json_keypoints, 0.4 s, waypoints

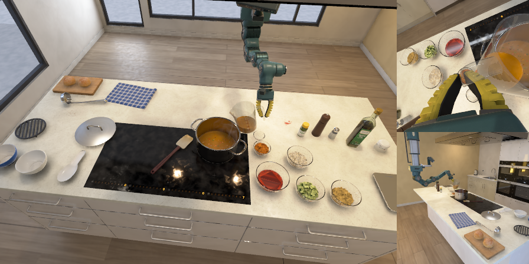R 673 78 1169, 57 10 -82, 0 -99 -12, 7. Base. Camera 1546 -153 1985, -66 -8 -75, -14 99 1
{"arm": {"points": [605.0, 66.6, 1266.7, 673.1, 91.5, 1170.2, 673.2, 64.6, 1167.1]}, "base": [0.0, 0.0, 0.000]}

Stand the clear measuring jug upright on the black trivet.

{"arm": {"points": [601.2, 86.2, 1233.4, 675.7, 75.3, 1139.4, 675.7, 54.9, 1144.1]}}
